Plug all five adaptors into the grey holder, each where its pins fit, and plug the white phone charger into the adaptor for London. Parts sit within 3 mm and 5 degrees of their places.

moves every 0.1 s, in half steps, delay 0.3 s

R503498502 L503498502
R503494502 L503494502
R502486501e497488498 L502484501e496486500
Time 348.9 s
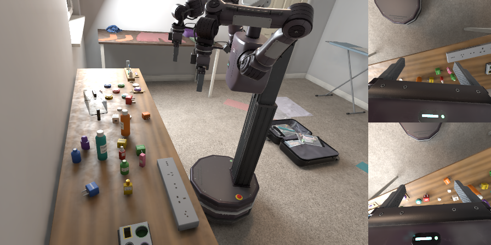C532 R498591555500600500498500400110e564510612 L524591471500600500497500400110e601521465

R501474503e495474497 L501472503e494472499
R502462504e497464498 L502462504e496462500
R503452502e499462497 L503452502e496458502
R503448502e500460496 L503448502e497456505
R503456502e498462496 L503456502e496458502
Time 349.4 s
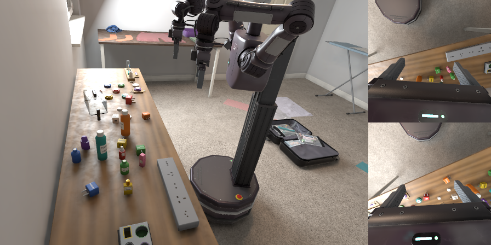C532 R498586555500600500498500400110e564507611 L524587471500600501497501400110e600518465

R502460504e497462498 L502460504e496460500
R501460503e497462498 L501460503e496460500
R502460501e497462498 L502460501e496460500
R503460502e497462498 L503460502e496460500
R503460502e497462498 L503458502e497460498
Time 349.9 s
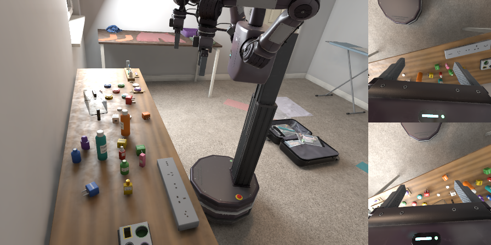C532 R498573555500600500498500400110e564496611 L524574472500600501497501400110e601506466

R503458502e498462496 L502458504e496460500
R503458502e498462496 L502458504e496460500
R502460504e497462498 L503460502e496460500
R502462504e497462498 L503460502e496460500
R503464502e495462497 L502462504e495462497
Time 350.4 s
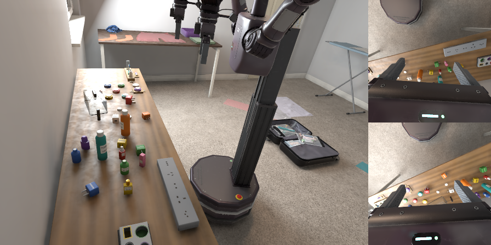C532 R499562555500600500498500400110e564485611 L524563471500600501497501400110e601495466

R503470502e492464498 L502470504e495464492
R503482502e492478498 L503482502e494478494
Re495494497 Le497492498
L502498501
R501498503
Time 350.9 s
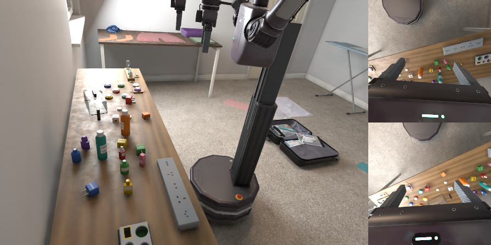C532 R499553555500600500498500400110e564474612 L524554472500600501497501400110e601484465

hold
hold
B501501501
B504505505
B510512510
B515519516
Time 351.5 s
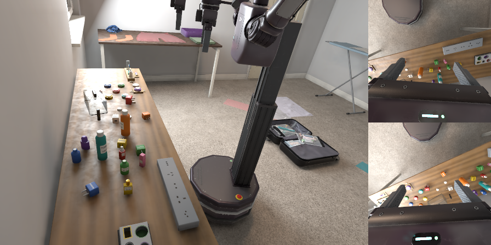C532 R498553555500600500498500400110e564473612 L524554471500600501497501400110e601483465

B520526522
B524531526
B529536531
B532541535
B534546538
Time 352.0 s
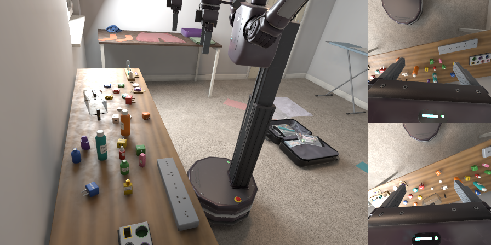C532 R493553543500600500502500400110e555473601 L523553461500600500502500400110e599483457

B537549541
B539551544
B540553545
B540555545
R504498504 B541555546
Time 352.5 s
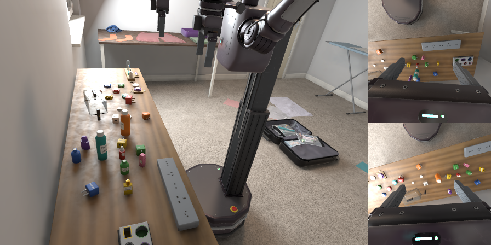C532 R479553503500600500516500401110e533473569 L521553425500600500516500401110e597483433

B541554546
B539552544
B537549542
B535546539
B533542536
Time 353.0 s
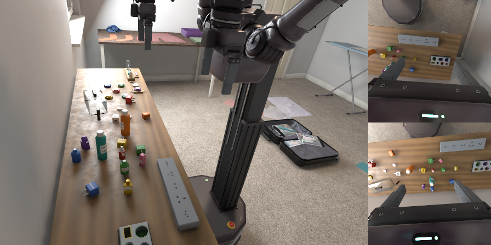C532 R471553449500600501534500406110e512473525 L525554380500600501534501406110e599484402

B529538532
B525532528
B521527523
B516521518
B511514512
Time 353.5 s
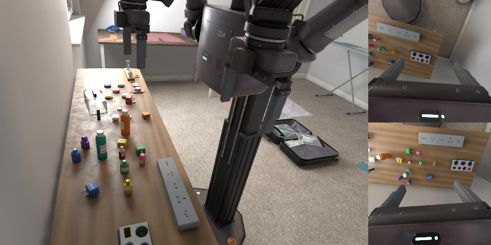C532 R471553405500600501547501412110e501472487 L535554345500600501547501412110e605483377

B506507506
hold
hold
hold
hold
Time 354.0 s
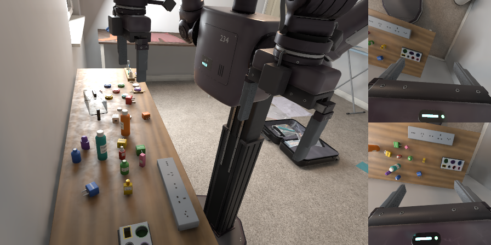C532 R474553386500600501553501415110e498472470 L541554330500600501552501415110e609483367

hold
hold
hold
hold
hold
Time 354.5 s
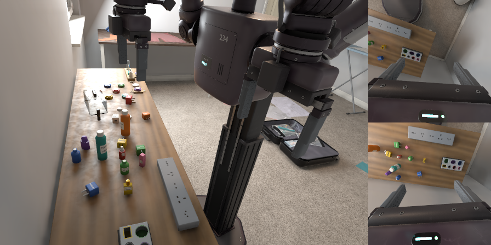C532 R474553387500600500552500415110e498473470 L541553331500600500552500415110e608483367

R496504506500508500460
R489512505498516501460
R480526505498526501460 L500500500
R475538508498538501500
R469552510497550504462
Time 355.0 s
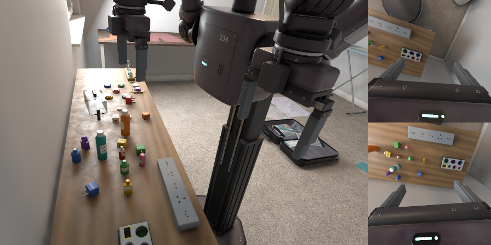C532 R473553387500600501550500414110e497473470 L541553331500600500552500415110e608483367

R468562511495556504500
R467566509495558503500e439530489
R469570510495558503500e434536487
R469570510495558503500
R469570509494558501500
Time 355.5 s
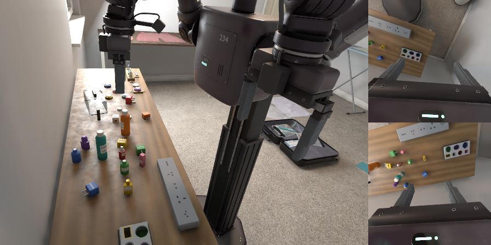C532 R466566388498600499513499401065e489476468 L541554331500600501552501415110e608483367

R471570509494558501500
R473570509494558501500
R473570509494558501500
R473570509494558501500
R473570509491560500500e453556494
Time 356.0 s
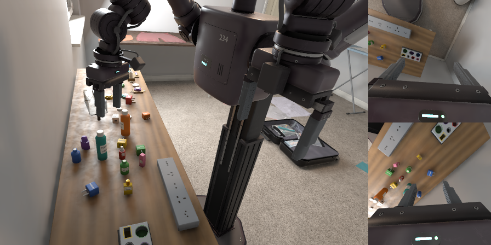C532 R457586390495600496457494410058e473486466 L541554331500600501552501415110e608483367

R473570509491558500500e448566498
R473570509493558499500
R475572508491558500500
R477572507490558498500
R478570506490558498500
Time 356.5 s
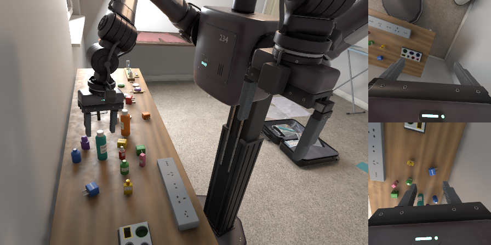C532 R449606392492599493415489448058e460501465 L541554331500600501552501415110e608484367

R477572507490558498500e468574502
R478572509490558498500e470580503
R479574508490558498500
R483572506489556496500
R485572505488556497500
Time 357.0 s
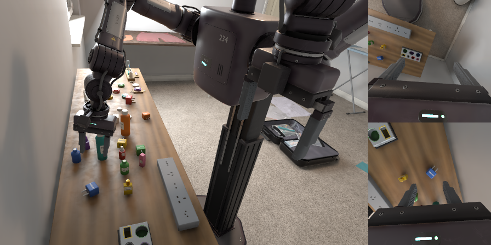C532 R442627393489599490401489503058e450518464 L541553331500600501552501415110e609483367

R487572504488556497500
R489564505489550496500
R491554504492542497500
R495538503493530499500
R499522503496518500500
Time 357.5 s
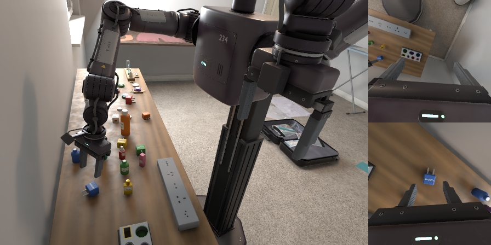C532 R437648394486598487417495556058e446538465 L541554331500600501552501415110e609484367

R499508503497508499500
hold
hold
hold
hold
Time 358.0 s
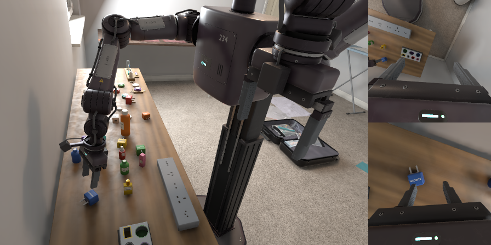C532 R435658394484598486434500575058e446546465 L541554331500600501552501415110e609484367

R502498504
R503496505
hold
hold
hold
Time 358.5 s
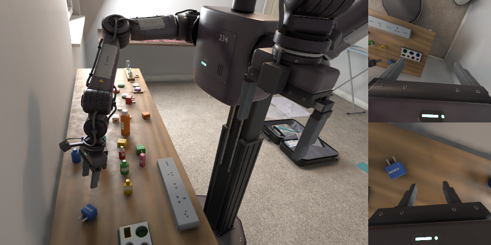C532 R435658394485598486434500575058e446546465 L541554331500600501552501415110e609484367

R506494488500496500500
R510488471500490500500
R516486446501482502500
R521490428501474502500
R523498422500470500500
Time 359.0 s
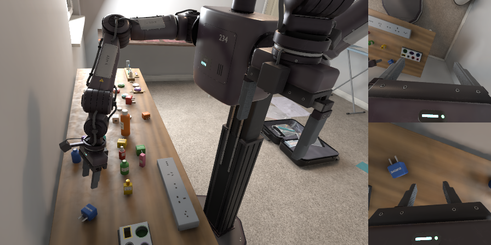C532 R436657392485598486432500573058e447546465 L541553331500600500552500415110e609484367

R520506430500472500500
R514512451498478501500
R509514473498486501500
R505508491
hold
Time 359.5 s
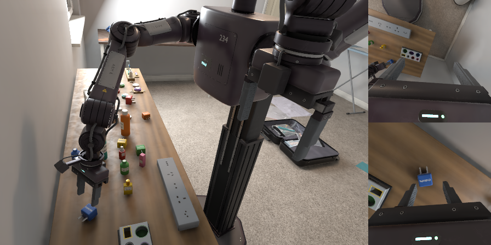C532 R441656373488598483416500555058e456548450 L541554330500600501552501415110e609483367

hold
hold
R499504503500498500500
R499510503
R502520504
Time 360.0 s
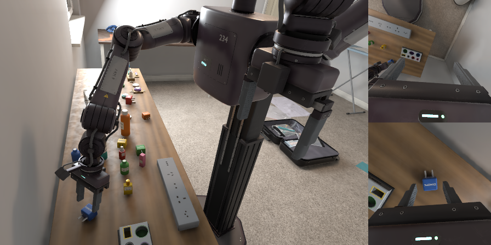C532 R442658370489598482414500551058e459551446 L541553331500600500552500415110e609483367

R500528504
R500532504499498498500
R501530502e516540497
R502524504e514538498
R502518504500500500460e515526495
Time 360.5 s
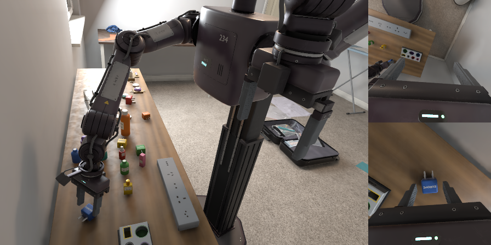C532 R442664370489598482414500550058e461554445 L541554331500600501552501415110e609483367

R502510504500500500460
R502502504498502501460
hold
R500498504500500500500
R500498504500500500460
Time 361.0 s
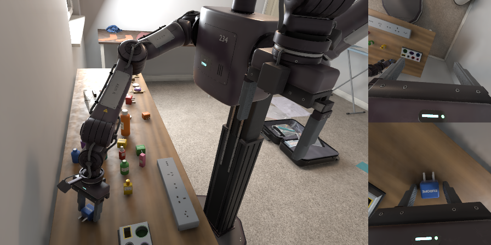C532 R442670370490598482413500550058e464561445 L541554331500600501552501415110e609484367

R502498504500500500462
hold
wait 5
L502500504500502500500
L504504500502506504500
L505510497503512507500
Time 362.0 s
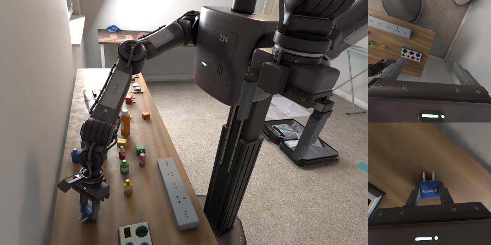C532 R442670370490598482414500550037e463561445 L541554331500600501552501415110e609484367

L506518495504518509500
L508524494503526512500
L505532493503532516500
L502540495505538520500
L496546500504546522500e531554467
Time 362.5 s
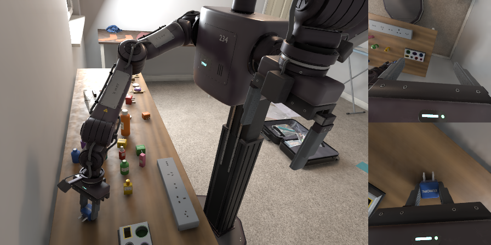C532 R442670370490598482414500550037e463561445 L542557329495600504542506409110e612486366

L487552504503552525500e528564462
L477560511501558530500e522568463
L463562520499562534500e518574460
L451562532495568536500e510578455
L440560542492572539500e498582454
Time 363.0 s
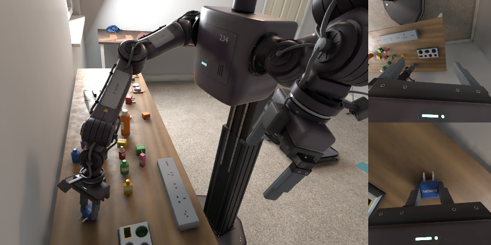C532 R442670370490598482413500550037e463561445 L540570328477596515497514401110e621500359

L430556554489574541500e489580454
L422550564486576545500e477578453
L417542576482576546500e468576453
L417532585481576547500e458568454
L419524590478574546500e449558454
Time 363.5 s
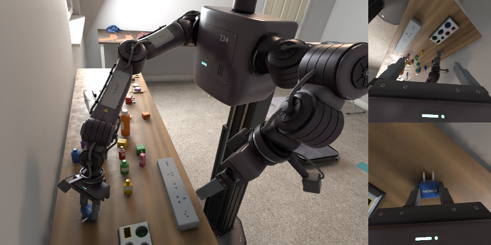C532 R442670370490598482414500550037e463561445 L524587338458585532433495426110e624522348

L425518594476572547500e445546460
L435512596475568545500e441540464
Re507504492 L445510593474564543500e440532469
L454506589475560541500e440520473
L461504585475558541500e439512476
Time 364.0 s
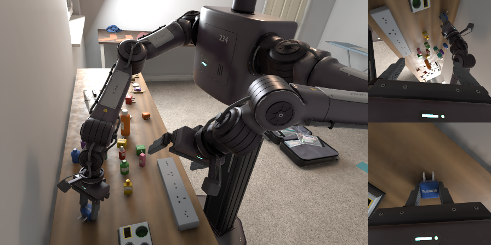C532 R442670370490598482414501550037e463561445 L501596362453573549414450492110e612539336

L472506576478548533500e447504483
L482506564482540527500e452500483
L488502553484534523500e459500489
L493502541487528520500e466502490
L496502529491520513500e475498494
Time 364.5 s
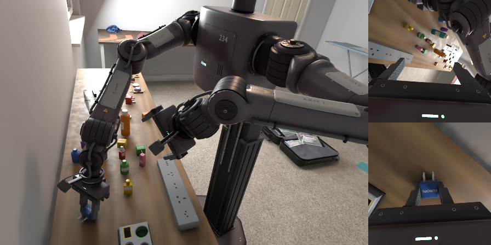C532 R442670370490598482414501550037e463561445 L490598385456568558447428544110e596544329

L498502519495512509500
hold
L500498504498500501500
hold
L502498504500500500500
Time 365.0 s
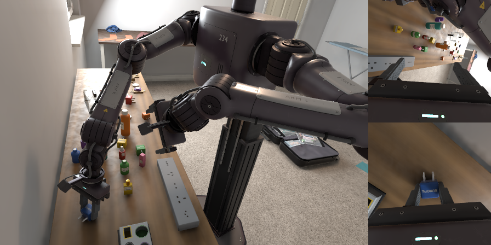C532 R442670370490598482414500550037e463561445 L488599393459568561468427560110e589543327

hold
R500492504 L500500504
R502480504 L500500504500500500460
R502462504 L498502505500500500460
R502446504 L499504507500500500460
R503432505499506498500 L498506510
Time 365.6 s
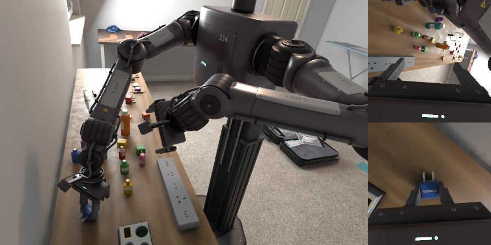C532 R442669370490598482414500550037e463561445 L488599393459568561468427560110e588543327

R507424510497512495500 L496506511500500500460
R511430517494522492500 L496506511500500500461
R517440525491534486500 L496506511
R523448533491544482500 L496506511
R525456539490550478500 L496506511
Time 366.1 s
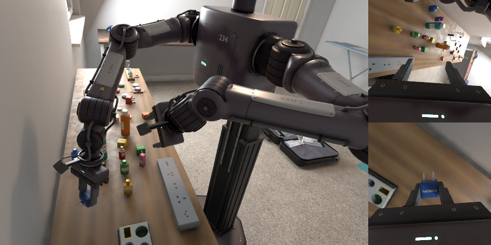C532 R443650372491598480419505559037e454548453 L487601395459568561468427560059e586544327

R531462541489552477500 L498508510
R532466542490552476500 L496508511
R532466542492554475500 L496506511
R532468544494554474500 L498506510
R534470543494552474500 L498506510
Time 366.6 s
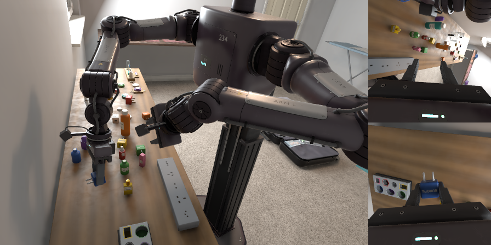C532 R449639380499596473452523585037e446547467 L486603397459568561468427560049e585545326

R534470543495550471500 L496506511
R537470544497550470500 L496506511
R535470545497552470500 L496506511
R536470543497552470500e498508556 L495506509
R538470542499550470500 L495506509
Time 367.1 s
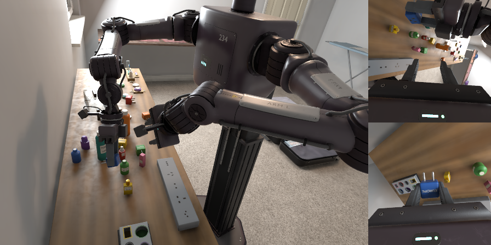C532 R459630392508594466507533594037e441551486 L485605399459568561468427560049e582546326

R540472541500548469500 L497506508
R542472537501548466500 L499504507
R542474533502546468500 L500502504
R541478525501542470500
R536484514501534475500
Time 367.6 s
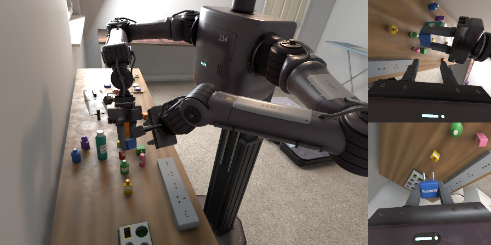C532 R469622403516590459559524577037e441554502 L483607401459568561468427560049e579547326

R528488507502524481500
R517492503501514488500
R507496501500506496500
R503500501
hold
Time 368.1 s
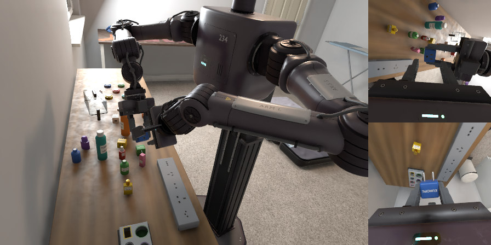C532 R478618408523586454584506554037e443557511 L483607401459568561468427560049e579548326

hold
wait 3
L503498505
hold
hold
hold
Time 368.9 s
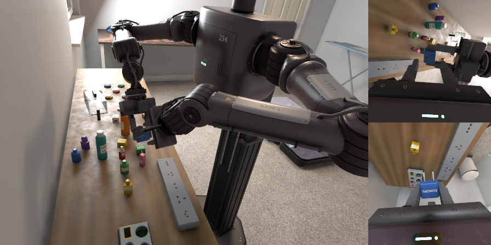C532 R479618408523586454585506552037e443557511 L483607401459568561468427560049e579548326

L498504505
L494510510
L488520517
L485526525498500501500e462508500
L483530528
L481530529
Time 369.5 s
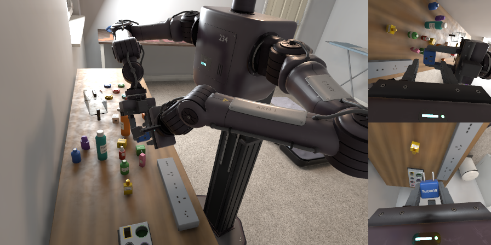C532 R479618408523586454585506552037e443557511 L482609402459568561468427560049e577548326

L487526524
L492516515500498500460
L498508510500498500460
L501504506500500500460
hold
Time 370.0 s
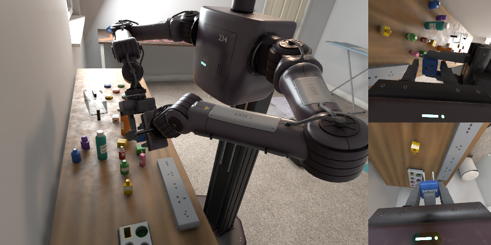C532 R478618408523586454585506552037e443557511 L477617409459568560468427560049e568552327

L501498502498500501460
L502498499498500501468
hold
hold
R501500502502500499521
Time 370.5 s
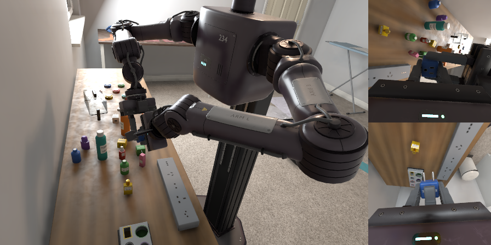C532 R479618408523585453585506552037e443557511 L477618410458568560468427560031e566553327

hold
hold
hold
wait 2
R502496504
R499488507 L505492497
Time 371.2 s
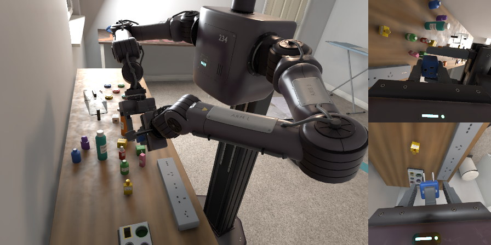C532 R478618408523586454585505552058e443557511 L477618410458568560468427561031e567553327

R497480512 L511484490501498497500
R492474526503502501500 L520472481498494492500
R489472541505502502500 L529466477498488486500
R486486558511504504500e505476533 L538470477498480477500
R486506571516506506500e507476537 L547480482496474469500
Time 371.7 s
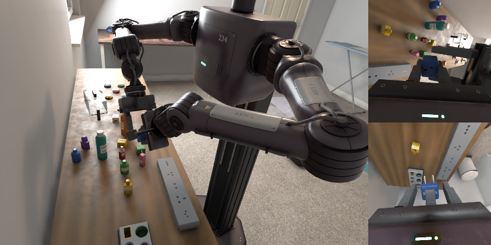C532 R478615410523586454585505552058e443556512 L478615408459569560466428560031e568552326

R486532576519506507500 L553500490493468463500
R488556577521506507500 L556522497492462460500
R492572575523508507500 L554538501490458461500
R492576571523508507500 L549550501489456463500
R492580566522508509500 L546556502487454464500e441506506
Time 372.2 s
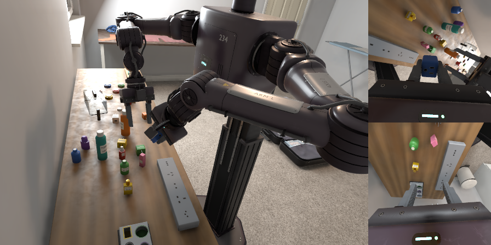C532 R473617427517592465587502548058e445551522 L491611403466582547434444550031e573546326

R493584559523508511500 L542558504486452467500
R495586554522508509500 L537560502485452469500
R496584546520508510500 L531562500483452470500
R498574537518508509500 L527562500482450473500e416520529
R499562525515506508500 L522560500481452478500e414504533
